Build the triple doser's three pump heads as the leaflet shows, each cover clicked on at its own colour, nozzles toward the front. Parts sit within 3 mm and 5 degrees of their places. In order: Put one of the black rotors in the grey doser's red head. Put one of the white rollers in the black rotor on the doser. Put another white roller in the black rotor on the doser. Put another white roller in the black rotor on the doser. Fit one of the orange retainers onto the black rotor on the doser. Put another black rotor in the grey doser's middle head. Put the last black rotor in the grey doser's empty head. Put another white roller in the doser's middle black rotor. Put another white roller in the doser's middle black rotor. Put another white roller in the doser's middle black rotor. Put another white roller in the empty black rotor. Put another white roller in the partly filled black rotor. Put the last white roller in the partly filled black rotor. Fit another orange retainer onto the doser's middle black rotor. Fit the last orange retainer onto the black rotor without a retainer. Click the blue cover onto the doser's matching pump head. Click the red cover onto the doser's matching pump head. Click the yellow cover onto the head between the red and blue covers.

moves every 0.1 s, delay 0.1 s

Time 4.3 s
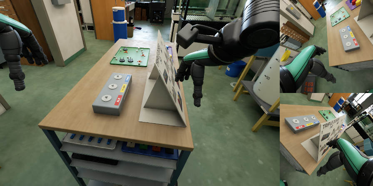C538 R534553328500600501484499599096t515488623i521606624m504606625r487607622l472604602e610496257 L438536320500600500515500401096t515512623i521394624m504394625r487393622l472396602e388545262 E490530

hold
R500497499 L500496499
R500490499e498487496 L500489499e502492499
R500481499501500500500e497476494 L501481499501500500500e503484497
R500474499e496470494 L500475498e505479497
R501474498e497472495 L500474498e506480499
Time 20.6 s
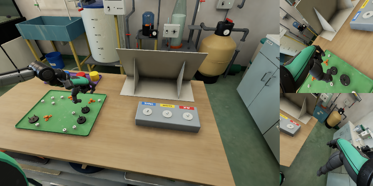C541 R602565290500600500531500595096t515488623i521606624m504606625r487607622l472604602e614509184 L435607366500600500443500418034t516487611i515419611m506457575r490460566l478461560e378537276 E517539

L482531504500503500500
L489522503
L494515501
L498508500
hold
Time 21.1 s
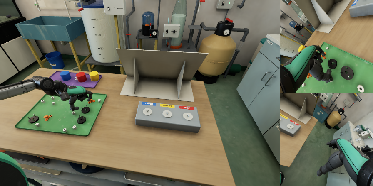C542 R602565290500600500531500595096t515488623i521606624m504606625r487607622l472604602e614509184 L428620368500600500440500420034t516487611i515419611m506457575r490460566l478461560e380544277 E517539

hold
hold
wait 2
L500499501
hold
L500499500
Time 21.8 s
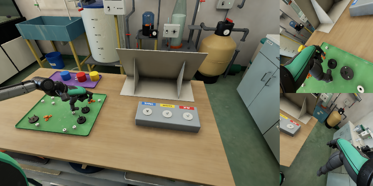C541 R602565290500600500531500595096t515488623i521606624m504606625r487607622l472604602e614509184 L428620368500600500441500420034t516487611i515419611m506457575r490460566l478461560e380545277 E517539

hold
hold
hold
Le500505498
L501500500e501512497
Le502517496
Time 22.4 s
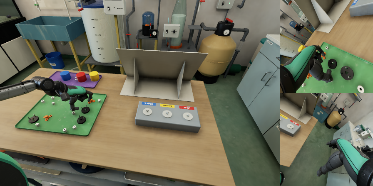C542 R602565290500600500531500595096t515488623i521606624m504606625r487607622l472604602e614509184 L428620368500600500441500420034t516487611i515419611m506457575r490460566l478461560e380546276 E517539

Le503522493
Le505528492
Le507531491
Le510534491
Le514535492
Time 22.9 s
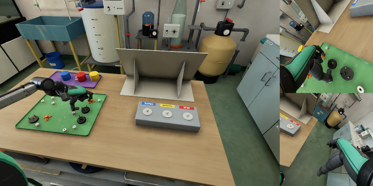C542 R602565290500600500531500595096t515488623i521606624m504606625r487607622l472604602e614509184 L428620368501600500440500420034t516487611i515419611m506457575r490460566l478461560e382558272 E517539

L500500500e518536493
Le521535495
L500500500e520530497
Le512516499
hold
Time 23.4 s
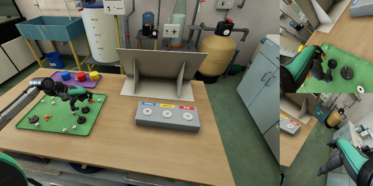C541 R602565290500600500531500595096t515488623i521606624m504606625r487607622l472604602e614509184 L428620368501600500440501420034t516487611i515419611m506457575r490460566l478461560e391577269 E517539

hold
hold
L500506498
L501512496500499501500
L501514496
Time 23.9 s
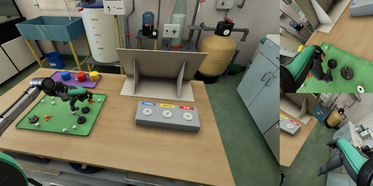C541 R602565290500600500531500595096t515488623i521606624m504606625r487607622l472604602e614509184 L428621368500600500440500420034t516487611i515419611m506457575r490460566l478461560e392578268 E517539

L501513498
L500513499
L500512500
L500509500
L500505500
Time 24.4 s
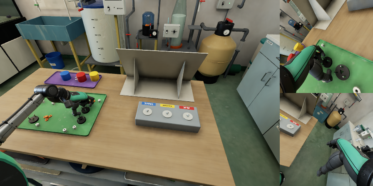C541 R602565290500600500531500595096t515488623i521606624m504606625r487607622l472604602e614509184 L428628367499600500441500419034t516487611i515419611m506457575r490460566l478461560e393580267 E517539

hold
L500505500499500500500
hold
hold
L499501499t500497496i500502497
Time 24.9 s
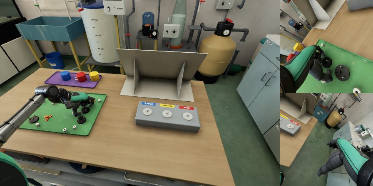C541 R602565290500600500531500595096t515488623i521606624m504606625r487607622l472604602e614509184 L428628367500600500441500419034t515487610i515420611m506457575r490460566l478461560e394581267 E517539

L499499498t501495496i501504497
L499498499i501505497
Lt501496499i501504499
Lt501495500i501505500
Li500505500
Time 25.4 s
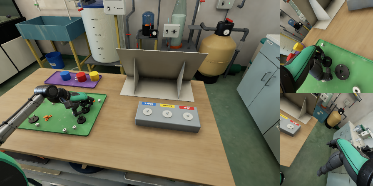C542 R602565290500600500531500595096t515488623i521606624m504606625r487607622l472604602e614509184 L428628366500600500441500419026t516482607i517425607m506457575r490460566l478461560e393580267 E517539

Lt500496500i500505500
Li500505500
Lt499500499i500502499m500500499r500500499
L500499500t500498498i501504498m500500497r500500497l501500497
L500495500t500496498
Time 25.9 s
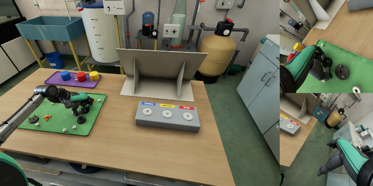C541 R602565290500600500531500595096t515488623i521606624m504606625r487607622l472604602e614509184 L428628366500600500441500419022t516480607i517429608m506457574r490460566l478461560e393580267 E517539

L501488500t501495499i501505499m500500497r500500497
L506479499500499500500m500500497r500500497l501500497
L513471498500498500500m500500497
L525468496500497500500i501506498m500500497r500500497
L537469494500496500500m500500497r500500497l500500498
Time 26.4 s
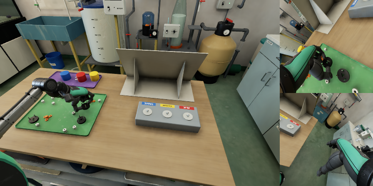C541 R602565290500600500531500595096t515488623i521606624m504606625r487607622l472604602e614509184 L432618366500600500443500418022t517479607i517429608m506456569r490460561l479461555e392578267 E517539

L545474492500496500500
L549478492500496500500m500500497r500499497l500499498
L551483492500496499500
L552486491500496499500m500500497l500499498
L552488491500496499500
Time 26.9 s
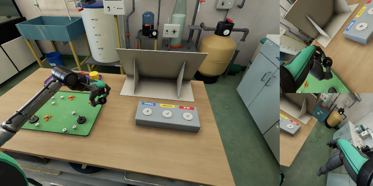C541 R602565290500600500531500595096t515488623i521606624m504606625r487607622l472604602e614509184 L458606361500600500449500414022t517479607i517429608m506456565r490460558l479460552e396580274 E517539

L552490491501496500500m500499498r500499499l500499499
L553492491501496500500
L553494491500496499500
L553495491500496499500r499498499l500499500
L553496491500496500500
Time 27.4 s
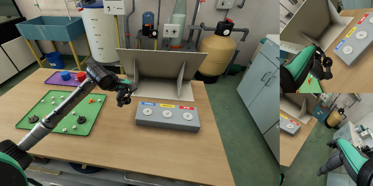C541 R602565290500600500531500595096t515488623i521606624m504606625r487607622l472604602e614509184 L486601355500600500456500410022t517479607i517429608m506455563r490459556l478459551e412586284 E517539

L554497490500497500500
L554499490500497500500
L553500490501496500500
L553501490501496500500
L553502491500496499500
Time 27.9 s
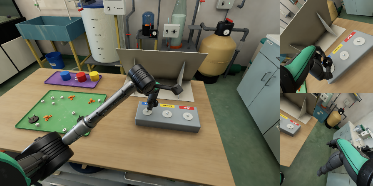C542 R602565290500600500531500595096t515488623i521606624m504606625r487607622l472604602e614509184 L516601350500600500463500407022t517479607i517429608m506455563r490457556l478458551e435589292 E517539

L553504491500496499500e541494509
L552506490501496500500e533485515
L549508491501496500500e531483514
L541510493500497499500e530489505
L532513494500498499500e525495498
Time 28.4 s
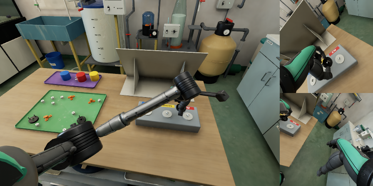C542 R602565290500600500531500595096t515488623i521606624m504606625r487607622l472604602e614508184 L543604344499600500470500405022t517479607i517429608m506455563r490457556l478458551e456584298 E517539

L519513496
L508511498
hold
L500502500
hold
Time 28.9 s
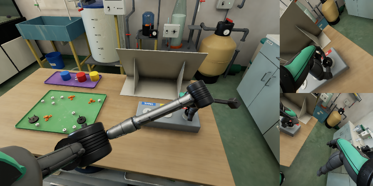C541 R602565290500600500531500595096t515488623i521606624m504606625r487607622l472604602e614509184 L551609343500600500471500404022t517479607i517429608m506455563r490457556l478458551e464583296 E517539

hold
hold
L499500500
hold
L498500500
hold
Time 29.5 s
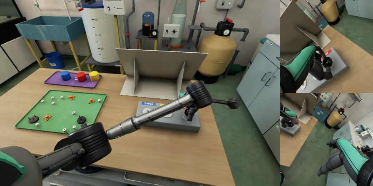C541 R602565290500600500531500595096t515488623i521606624m504606625r487607622l472604602e614509184 L551609343500600500471500404022t517479607i517429608m506455563r490457556l478458551e464584296 E517539

hold
hold
L501503501500498500500
L502507503500496500500
L502510502
L500511501
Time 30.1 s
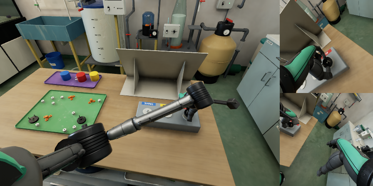C541 R602565290500600500531500595096t515488623i521606624m504606625r487607622l472604602e614509184 L551611344500600500474500403022t517479607i517429608m506455563r490457556l478458551e464584296 E517539

L500510500
L500507500
L500503500
L500502500
hold
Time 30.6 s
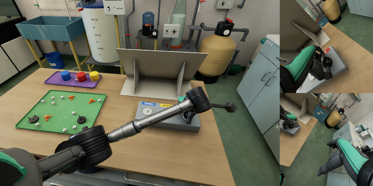C541 R602565290500600500531500595096t515488623i521606624m504606625r487607622l472604602e614509184 L551615344500600500475500403022t517479607i517429608m506455563r490457556l478458551e464585295 E517539

hold
Lt500498499i500503499
L500501500t500500501i500501500
Lt500501500i500499500
L500500500t500502500i500498500
L500499500t499503500i500497500
L500496500t500504500i500496500
L500490500t499504501i499494501m500501505r500502504l501502503
L500484500m500502507r500501504l500501503
L500481500i499497500m500501509r500502507l500501504
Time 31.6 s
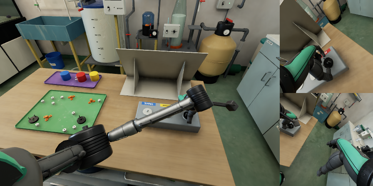C541 R602565290500600500531500595096t515488623i521606624m504606625r487607622l472604602e614509184 L551612344500600500475500403030t516484608i516423608m506456565r490458558l478459553e464584295 E517539

L500482500m500500506l500501502
L500489500m500499504r500500504l501502504
Lr500500502
Lr500500502l501501503
Lm500500501
Lr500500501
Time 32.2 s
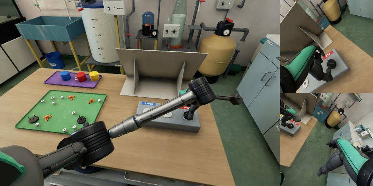C541 R602565290500600500531500595096t515488623i521606624m504606625r487607622l472604602e614509184 L551607344500600500475500403031t516485608i516421608m506456574r490459565l479461558e465583296 E517539

Lr500500501l500500501
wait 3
L497495500t501495498i501506499
L491491499500501500500t501489498i501511499
L480490498500505500500t501489499i501511500
L468492498499509500500t499499500i500502500
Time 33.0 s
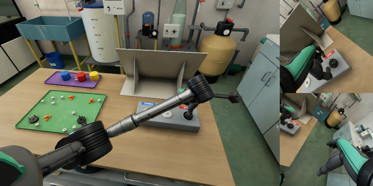C541 R602565290500600500531500595096t515488623i521606624m504606625r487607622l472604602e613509184 L548604344500600500473500404021t517478607i517429607m506456574r490460566l478461559e464583297 E517539

L456495497499513500500t500499499i500502499m500500497r500500497l501499498e452507502
L448497496500515500500t500502500i500501500m500500501r500501500l501500500e443505499
L445499496500516501500t500499500m500500501
L445501496499517501500r500500501l500500501
L445503496499517500500t500497499i500503499m500500499r500499499l500499499
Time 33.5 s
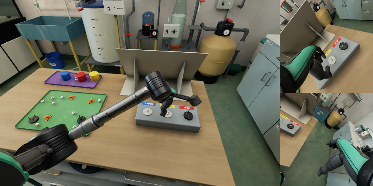C542 R602565290500600500531500595096t515488623i521606624m504606625r487607622l472604602e614509184 L523602342500600501449501414017t516476607i517432608m506457574r490460566l479461559e438586296 E517539

L445503496499517500500t501498500i500501500m500500499r500499500l500499500
L444504496499517500500t501498499i501503499
L444505496499517500500t501499500i500499500m500500501r500500501l500500501
L445506496499517500500t500499500
L445506496499516501500
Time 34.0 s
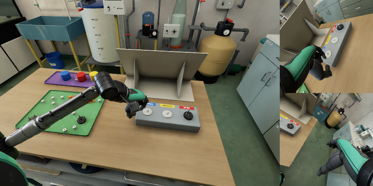C541 R602565290500600500531500595096t515488623i521606624m504606625r487607622l472604602e614509184 L493604340500600501424501434013t517474606i518434607m506457574r490459566l479461559e405579287 E517539

L445507496499516501500
L446507496499517500500
L450506497499515500500
L455506497499513500500
L463506496498513499500e487430502
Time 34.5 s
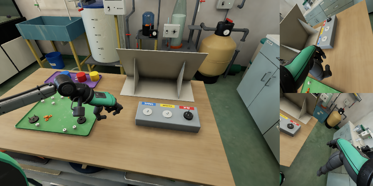C541 R602565290500600500531500595096t515488623i521606624m504606625r487607622l472604602e614509184 L465608338500600501409500459014t517473606i517433607m506457574r490459566l478461559e381554275 E517539

L470505497499511500500e499423512
L472504500500508501500e504445508
L473504499499507500500
L470504498499508500500
L460508496500512500500
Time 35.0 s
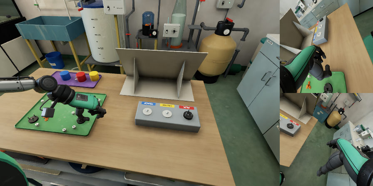C542 R602565290500600500531500595096t515488623i521606624m504606625r487607622l472604602e613508184 L448610338500600500403500476014t517473606i517433607m506457575r490459566l478461559e379524276 E517539

L450511496499515500500
L447513496499516500500
L450515495499516500500
L458516495499514500500
L467516496499511500500
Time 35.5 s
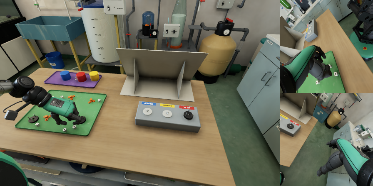C542 R602565290500600500531500595096t515488623i521606624m504606625r487607622l472604602e614508184 L423617336500600500400500502014t517473606i517433607m506457575r490459566l478461559e378523273 E517539

L478514498499507501500
L489511498
L496506499
hold
hold
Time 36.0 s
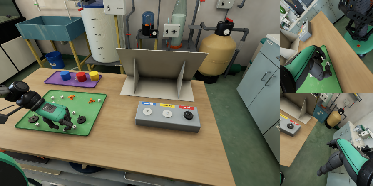C542 R602565290500600500531500595096t515488623i521606624m504606625r487607622l472604602e614508184 L414623335500600499401500511014t517473606i517433607m506457575r490459566l478461559e378529274 E517539

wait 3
L500499501
hold
hold
L500501501
L500506501
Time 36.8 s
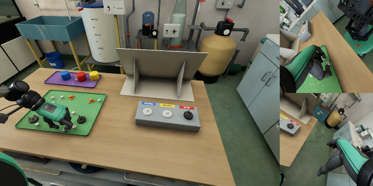C542 R602565290500600500531500595096t515488623i521606624m504606625r487607622l472604602e614508184 L414622336500600499401500511014t517473606i517433607m506457575r490459566l478461559e377529274 E517539

L500510502
L500509502501500500500
L500505501
hold
hold
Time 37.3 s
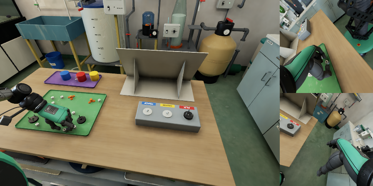C542 R602565290500600500531500595096t515488623i521606624m504606625r487607622l472604602e614508184 L414626336500600500401500511014t517473606i517433607m506457575r490459566l478461559e378533274 E517539

hold
L500501499t500495500i500504500
hold
Li500504500
Li500504500
L500500500t500499500i500504500
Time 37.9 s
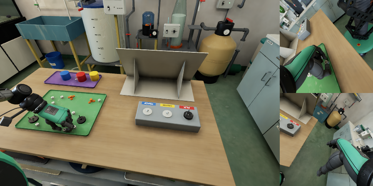C542 R602565290500600500531500595096t515488623i521606624m504606625r487607622l472604602e614508184 L414627336500600500401500511007t517469606i518436607m506457574r490459566l478461559e378533274 E517539

Lt500499500i500504500
Lt500498500i500505500
Lt500497500
Lt500497500i500505500
Lt500498500i500502500
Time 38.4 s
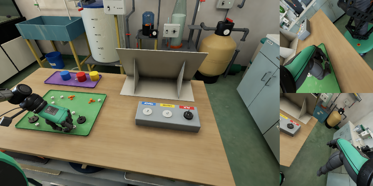C542 R602565290500600500531500595096t515488623i521606624m504606625r487607622l472604602e614508184 L414627336500600500401500511002t517466606i518442608m506457574r490459566l478461559e378533274 E517539

Lt501499499i501502499m500500499r500500499
L500499500t501497497i501504497m500500497r500500497l501500498
L501495500t501495496i501506496
L503489500m500500497r500500497l501500497
L512485501t500493497i501507497m500500497r500500497
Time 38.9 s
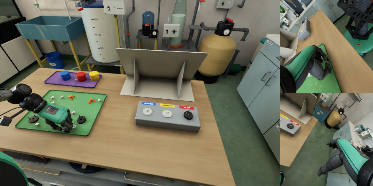C542 R602565290500600500531500595096t515488623i521606624m504606625r487607622l472604602e614508184 L414626336500600500401500511002t518466606i519443608m506457572r490459564l479461558e378532274 E517539

L523482502m500500497l501500498
L535481504m500500497r500500497l500500498
L544482505m500500497l500500498
L549485505500499499500
L550486505m500500497r500499497l500499498
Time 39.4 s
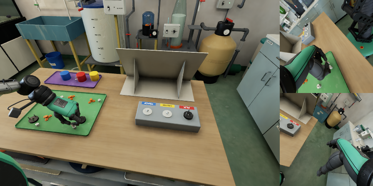C542 R602565290500600500531500595096t515488623i521606624m504606625r487607622l472604602e614508184 L429617337500600500401500511002t517466607i518443608m506456568r490460560l479460555e378531275 E517539

L551487505500499500500
L551488505m500500497l500499498
L552489505500499500500
L552490505m500499498r500499499l500499498
L552490505501499500500
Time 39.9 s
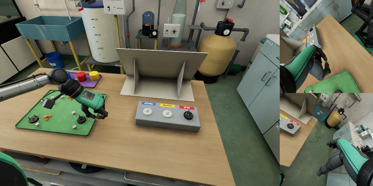C542 R602565290500600500531500595096t515488623i521606624m504606625r487607622l472604602e614508184 L457610339500600499400500510002t517466607i518443608m507456564r490459557l478459552e383551280 E517539

L552490505
L552491505501499499500m500499500r499499499
L552492505500499499500
L552493505500499500500
L552493505
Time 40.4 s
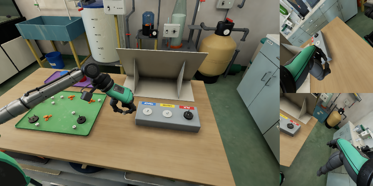C542 R602565290500600500531500595096t515488623i521606624m504606625r487607622l472604602e614508184 L485605342500600499400500508002t517466607i518443608m507455563r490457556l478458551e399567293 E517539

L552493505501499499500
L552494504
L552495504
L552496505500499500500
L552497505
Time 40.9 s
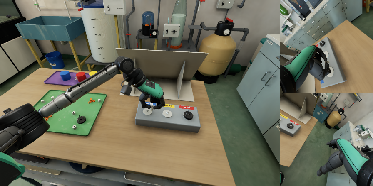C542 R602565290500600500531500595096t515488623i521606624m504606625r487607622l472604602e614508184 L514601344500600500400500507002t517466607i518443608m507455563r490457556l478458551e422572304 E517539

L552498505501499499500
L551499504
L549502504501499499500
L542505504
L532508503
